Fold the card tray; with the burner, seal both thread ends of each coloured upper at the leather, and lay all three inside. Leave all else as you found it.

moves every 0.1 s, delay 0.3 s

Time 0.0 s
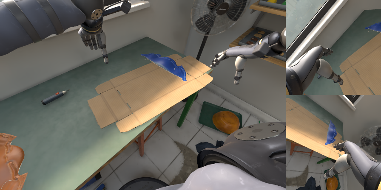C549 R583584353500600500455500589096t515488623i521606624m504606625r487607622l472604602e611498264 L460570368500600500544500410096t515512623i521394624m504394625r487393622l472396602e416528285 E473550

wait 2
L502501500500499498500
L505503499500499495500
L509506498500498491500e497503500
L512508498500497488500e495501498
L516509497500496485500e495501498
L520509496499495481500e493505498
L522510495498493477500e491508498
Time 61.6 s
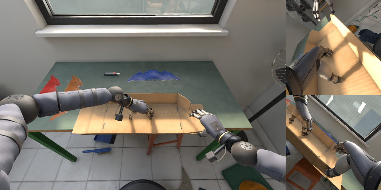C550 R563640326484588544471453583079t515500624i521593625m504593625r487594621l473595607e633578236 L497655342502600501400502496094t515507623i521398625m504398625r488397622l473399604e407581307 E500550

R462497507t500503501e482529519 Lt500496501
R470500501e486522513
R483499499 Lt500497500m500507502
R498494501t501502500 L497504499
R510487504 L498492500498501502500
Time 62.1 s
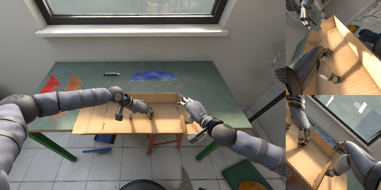C550 R547635337485588544471453583079t514499624i521593625m504593625r487594621l473595607e626592248 L497655342502600501400502496094t515507623i521398625m504399625r488397622l473399604e407581307 E500550

R515479504t502501500 L500481503499498501500t500501501m501507502
R512473501 L502473506501493499500t500503501m500498500
R510477496500498500500t501499500 L503476509502486498500t500503500m500494498
R512488490498494500500 L504484514503478496500t500502500m500494498
R519499483496488500500t499498500 L504490518504474495500m500496499
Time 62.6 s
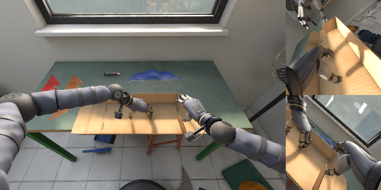C550 R547629337485588544471453583077t515502625i521593625m504593625r487594621l473595607e627589249 L497651341501600500400501496088t515505624i521398625m504405627r488397622l473399604e406579306 E500550

R528506474495483500500 L504492518504473494500
R526508475496484501500 L504493513503479495500
R515505484497490501500 L503496507502488497500e500507497
R507503492498495500500 L501499504501494498500
R506503495499496500500 L500500503501496499500
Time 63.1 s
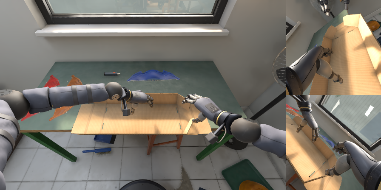C550 R555624330478590537458457580078t515500625i521593625m504593625r487594621l473595607e636568244 L499643349507599507409509459096t515509624i521398625m504398626r487397622l473399604e403576306 E500550

R506503495499496500500 L500500502501497499500
R506501494499497500500 L501499502501497499500
R505501493499497500500 L501499502500497499500
R505502494499496500500 L500499502500497500500
R505502495499496500500 L500499502501496500500
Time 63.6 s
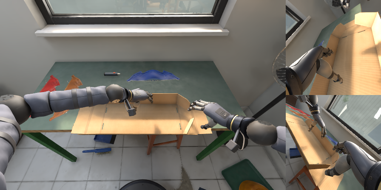C550 R561626324473591531448459575079t515500625i521593625m504593625r487594621l473595607e638558241 L500642352510599511416514447096t515509624i521398625m504398626r487397622l473399604e403579304 E500550

R506502495499497500500 L501499502501496499500
R506503493499497500500 L501499502500496499500
R506502493499496500500 L501499502500497499500e501502500
R506501494499496500500 L500499502501497499500
R506502495499496500500 L500498503501497499500
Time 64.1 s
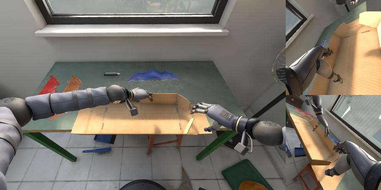C550 R563627321472592527443461573079t515500625i521593625m504593625r487594621l473595607e638553240 L501641353510599513420516442096t515509624i521398625m504398626r487397622l473399604e403582304 E500550

R506505493499496501500 L501501501500496499500
R510504490498494500500 L502497504501494499500
R522507478496486500500e500490489 L503496509502486497500e503505499
R533511466494479500500e500489487 L504494514504478495500e512523493
R533511467494479500500 L504493516504473494500
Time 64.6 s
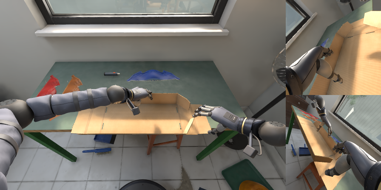C550 R566628318469592524439462569079t515500625i521593625m504593625r487594621l473595607e638550239 L501640355511598514425517437096t515509624i521398625m504398626r487397622l473399604e404583303 E500550

R526513473495484501500 L504496514505472495500
R516518484500492503500 L503499513507473496500
R508525491505498506500 L502504510508473497500
R504538494510503510500 L501508509509474498500e531525494
R503548496514506513500 L502511507509476499500e532521494
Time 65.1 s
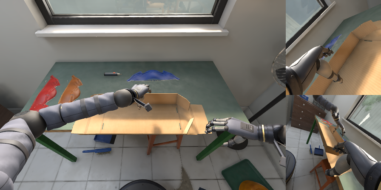C550 R580633304465593506421466551079t515500625i521593625m504593625r487594621l473595607e638547235 L503638362512596524455527415096t515509624i521398625m504398626r487397622l473399604e410595300 E500550

R503556498516508513500 L502517504506483500500e525517493
R503557499517509513500 L501523501503491500500e516512493
R501549502514507510500 L499523500501496500500e508508494
R500537506509505507500 L499519500e504506496
R499525514505503503500 L499516499e503505496
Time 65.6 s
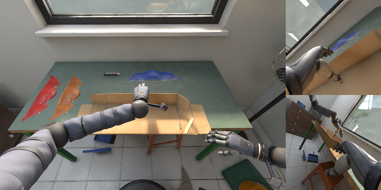C550 R582654301449582525432443546079t515500625i521593625m504593625r487594621l473595607e637561243 L504642367502591540496540409096t515509624i521398625m504398626r487397622l473399604e425607296 E500550

R499516519 L500514499e502504497
R499507522 L499513499
R499502521 Lt502501500
R500500515 L498513501
R499499507499500500500 Lt503503499
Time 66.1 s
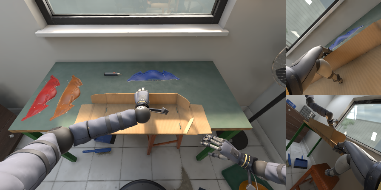C550 R582671307443570542443429541079t515500625i521593625m504593625r487594621l473595607e630583252 L504650367501591541499541409095t513508624i521398625m504398626r487397622l473399604e428610295 E500550

Lt504504499
R500500503
hold
Rr499501500 Lt505505499
R500498503
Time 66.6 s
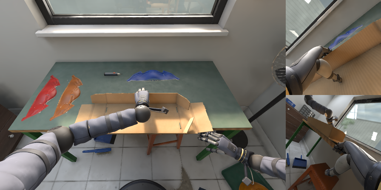C550 R582672312443570542443429541079t515500625i521593625m504593625r488593621l473595607e629585255 L504650367501592540499540408093t513506624i521398625m504398626r487397622l473399604e428610295 E500550

R503491504r499502501 Lt505506499
R506482505 Lt505506498
R507477506r498501500 Lt506506498
R505474507 Lt505507498
R501471508499500499500 Lt505507498
R498468510498500498500
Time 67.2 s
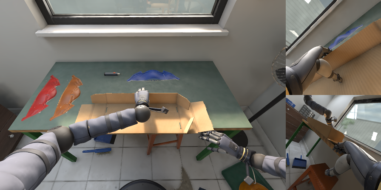C550 R583668312443571542442429541079t515500625i521593625m504593625r488594622l473595607e631582253 L504650367501592540499540408094t514507625i521398625m504398626r487397622l473399604e428609295 E500550

R494466511494502493500r501500500
R490465512489503488500m499502500 Lt505507498
R487466510487504485500r501499500 Lt506507498
R486468508487505484500m500502500 Lt506507498
R485472507489507486500m500502500
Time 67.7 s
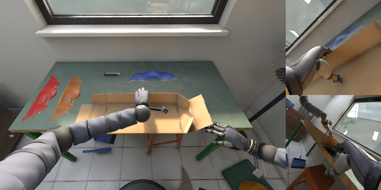C550 R583653316447575540440434544078t515500625i521593625m504592625r487595622l473595607e636568249 L504650368501592540499540408094t514507624i521398625m504398626r487397622l473399604e427609295 E500550

R483477506490509489500
R478480505493514493500m501500500
R472481504496519496500m500499500 Lt506506498
R470485500497521497500 Lt506505498
R472489499499521499500i500502500 Lt507504499
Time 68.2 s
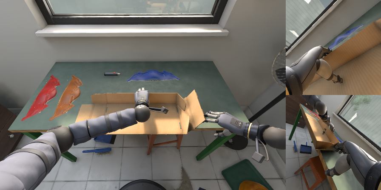C550 R577638319472593525432462563079t515500625i521592626m504594625r487594622l473595607e638554240 L504650368501592540499540408095t515508624i521398625m504398626r487397622l473399604e428609295 E500550

R477496499504519501500 Lt508502499
R480504497508516503500i500502499 Lt507500500
R481508496512515505500i500502499 Lt506499500
R482510496513516505500 Lt505498501
R482511496512517504500i501502500 L501512500502503500500t504498501
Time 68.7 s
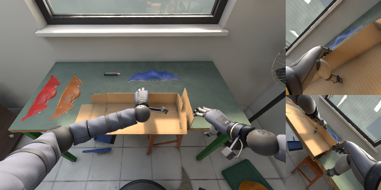C550 R563631319485594531458466584078t515500625i521593626m504594625r487594622l473595607e638556243 L504650367501592540499540408094t515507623i521398625m504398626r487397622l473399604e428609295 E500550

R482511498509518503500 L503512500502509500500t503498501
R483510500506520501500 L504512500502514500500t506499500
R484510502503521500500i502500500 L504512500503516500500t505499500
R487509504501518499500i502499500 L505512499502517500500t504499500
R493507507499510498500e482524515 L506512498502517500500i501503501
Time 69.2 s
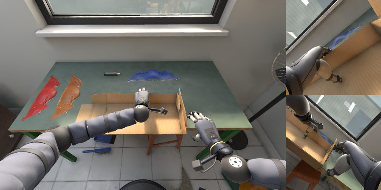C550 R553634318491584554487445583080t515500625i520595625m504593625r487594622l473595607e633575253 L505650367504592539493540408094t514506624i521397625m504398626r487397622l473399604e426609295 E500550

R498505509499504498500 L506512498502517500500i501505502
R500504510499502499500i502499501 L506512497502517500500i501507502e488491503
R500504510 L506512497502517500500i502509503
R499504510498501499500i501499501 L506512496502518500500i502510503
R499504511498501499500r500498500 L506512495501518500500
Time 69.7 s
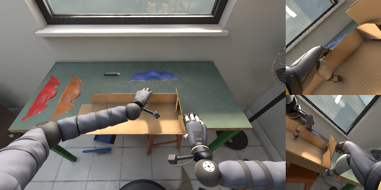C550 R549636319505581558509442581079t515500625i521594625m504593625r488594622l473595607e623593261 L508650366516592537467540415094t517505624i520394624m504398626r487397622l473399604e418604297 E500550

R499504511499501499500t501506501i500497500m500499500r500495500l500495502 L506512495501517500500i502509502
R499505510499501499500t501511501i500495500m500497500r500495500 L505512495501514500500i503508502
R499505510499501499500t501514501i501494500m500496500 L503512496501508500500
R499505510t501510501i501496501m500498500 Li503504501
R499504507t501505500i502498500m500498500r500497500l500498500 L502512497501502500500
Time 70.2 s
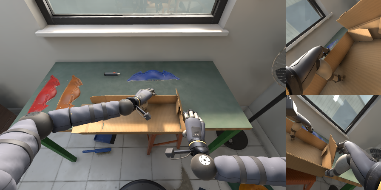C550 R549635323507581558512442581079t514499624i520592626m504593625r488592622l473594607e621594263 L511650365526591532443541428090t518504624i520400626m504398626r487397622l473399604e413595302 E500550

Rt501503500l500498500
Rt501501500i502500500 Li503505502
Rt501500500i502501500m500501500 Lt499502500
Rt501499500i502502500 Li503507502
R496505504496498499500 Li503508502
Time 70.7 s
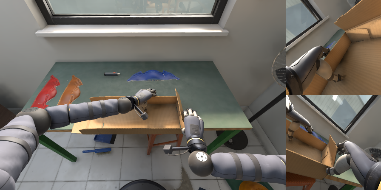C550 R549636325508581558513442580069t514505625i519588625m504589625r488587622l473588609e620595265 L511650365528591529439540432088t519503624i520402626m504398626r487397622l473399604e412593303 E500550

R490507505492493499500t501499500
R485508507487491498500 Lt498500500
R484509508482492496500i502501500 Li503505501
R484510508480495493500t501500500e488498525 Li503504501
R487511507480499490500e481502530
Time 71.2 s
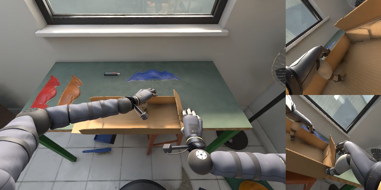C550 R547636326506584554511445583072t514503625i519590625m504590625r488586622l473588609e620595265 L511650365528591530439541432090t519504624i521401626m504398626r487397622l473399604e412593303 E500550

R491510505480501488500
R494508501479500489500 Lt497501500i503504501
R497506500479497491500
R500502501478494493500t501500500i500501500m501500500r500508500l499504499
R503500502478491494500t500498499i500502500m502500500l499507498
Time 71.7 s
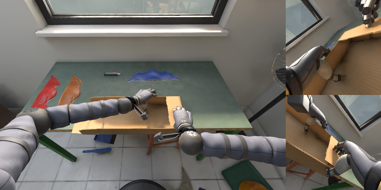C550 R541640328515595526502473596075t514501625i521592625m503591625r488586622l473588609e613595278 L511650365528591529439541432089t519503624i521400626m504398626r487397622l473399604e413593303 E500550

R504500504478490494500t500498500m502500501
R505500505480487494500m502499501l500503499 Li503505501
R505501505485483494500 Lt496502499
R506503505489480495500
R507504505491479495500m501501501e507485503 Lt496501500i502505502
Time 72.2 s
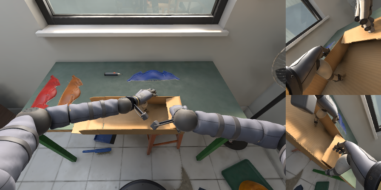C550 R541639327527596495491508599078t515501624i521593625m503594624r488593622l472594607e609591286 L511650365528592529439540432088t519503624i521400626m504398626r487397622l473399604e413593303 E500550

R507503506492478495500m501502501 L501511499502497500500
R507504507492478495500m501504501 L498511501502487501500i502507502
R507505507494479497500 L496512501502483501500t496500500
R508505507498478499500m500506501 L496512501502489501500i501506501
R508506508501478501500 Li500503501
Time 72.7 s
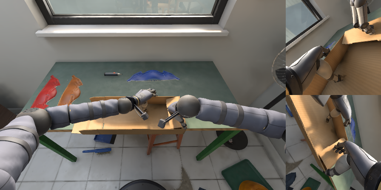C550 R543637329540591490460527588077t515500625i521593625m505590625r488594622l472595607e611584289 L511650365528591530441541430090t518504624i521399626m504398626r487397622l473399604e413594303 E500550

R508507509503478501500m499507501 Li499501500
R508508509504478502500 Lt500502500i499499500
R508508508504478502500m499505500 Li498499500
R508509508504478503500 Lt501502499i499498499
R507511508505479505500m499501500 Li499499499
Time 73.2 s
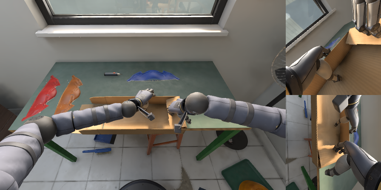C550 R546638333543590507430529566078t515500625i521593625m505593626r488594622l472595607e617580285 L510650365521592534452540422087t515503624i523404627m504398626r487397622l473399604e415600300 E500550

R507512507506480506500m500497500 Lt501501500
R508513506507480507500 Lt501500501i499498499
R507514508507481507500 Li499497499
R507514512507483506500m500498500 Li500496499
R507514516507487505500 Lt502501500i500495499
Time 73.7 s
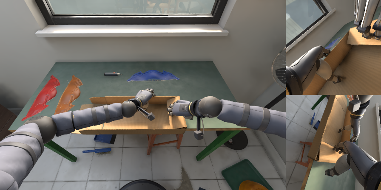C550 R549641336530590531408517536080t515500625i521593625m504597626r488594622l472595607e624576276 L510650365521592534452540422089t515504623i521402627m504398626r487397622l473399604e415600300 E500550

R507513520507492504500i500499501 Li500495499
R507512522506495503500m500500499 Lt502503499i500498499
R506511521505496502500i500497501
R505511521505496502500i500496501e496497510
R505511519505497502500i500495501e495497511
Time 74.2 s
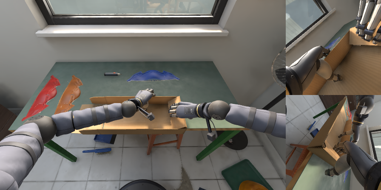C550 R551647342510587549401504512080t515500625i521596625m504593626r488594622l472595607e627574273 L510650365521592534452540422089t516502624i520398625m504398626r487397622l473399604e415599300 E500550

R505508517504498501500 Lt502502500
R503505510502499500500i500495500
Ri500495500
R501502502500500500500
hold
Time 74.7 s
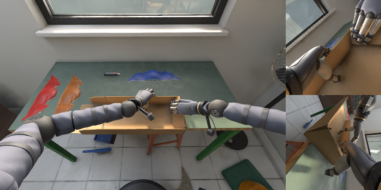C550 R552651352503582557400500505079t515500625i521595626m504593625r488594622l472595607e625573277 L510650365521592534451540422090t516502624i520397625m504398626r487397622l473399604e415599300 E500550

hold
hold
hold
Li501501501
Rt501507500i499500500m500492500
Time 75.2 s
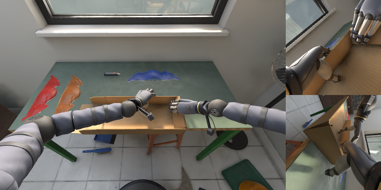C550 R553651352503582557400500505079t515500625i521593625m504593625r488594622l472595607e625573278 L510650365521592534451540422090t516502624i520397625m504398626r487397622l473399604e415599300 E500550

Rt503522500m500487501
Rt503529501m498492503 Lt502502500
Rt503526500i500489500m499484497 Li500504501
Rt503524498i501483501m499484497
Rt502516498i503488502 Li500504501
Ri502483498
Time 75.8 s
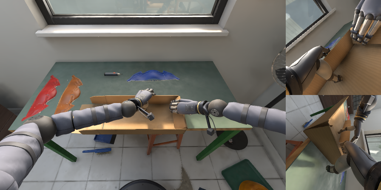C550 R553651352503582557400500505057t517518625i520593625m504587627r488594622l472595607e625573278 L510650365521592534452540422091t517503624i521395625m504398626r487397622l473399604e415599300 E500550

Rt500506499i503483498m500493498
R501501501t500510496i502483497m500492497
Rt499508497i500484496m500493498
Rt498507497i498485496
Rt497507496m500494498
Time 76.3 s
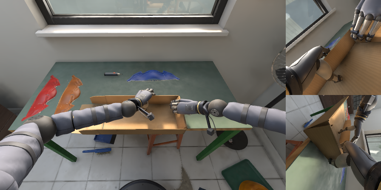C550 R553652352503582557400500505017t520540624i524573625m503572624r488594622l472595607e625573278 L510650365521592534452540422090t517503624i521398625m504398626r487397622l473399604e415599300 E500550

Rt497507496i498488496m501493497
Li500501500
Ri496496499m502504503r500492500l500485502
R500498501t501522489i496490497m501501502r500484500l500477502
R501496501t503533481i496483494m501496500r500477500l500475501
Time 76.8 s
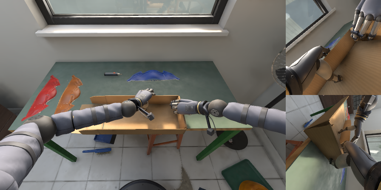C550 R553652352503582557400500505009t518541623i525564624m502565621r488594622l472595607e625573277 L510650365521592534452540422090t517503624i521398625m504398626r487397622l473399604e415599300 E500550

R500494502t503531482i498481493r500478500 Li500502501
R499493502t503527484i498482493m500494498 Li500503501
R500493502t503526485i498481493l501497500 L499511500i500504501
R501492502t503527484m500494498r500494498
R502492501i499480493m501493498r500493498 Li501504501
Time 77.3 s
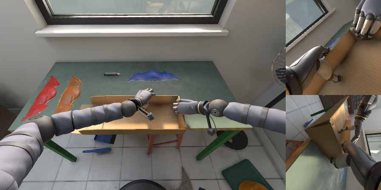C550 R553652352503582557400500505004t518545621i522564624m504565623r487571622l472568609e625572277 L510650365521592533451539422090t517503624i521399625m504398626r487397622l473399604e414599299 E500550

hold
R502494502t503528484i500479492r501494498l499498500 Li500504501
R502495502 Li500505501
R503495502t502529483m500492497
Rl500497500 Li500506502
